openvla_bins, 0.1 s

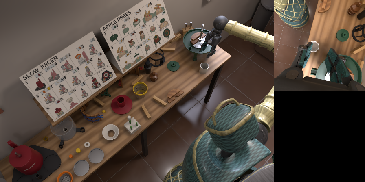R 467 -264 1700, -17 63 76, -63 -66 41, 52. Base. Camera 2323, -5 -50 -87

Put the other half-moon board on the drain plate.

116 142 128 128 129 128 117 128 128 128
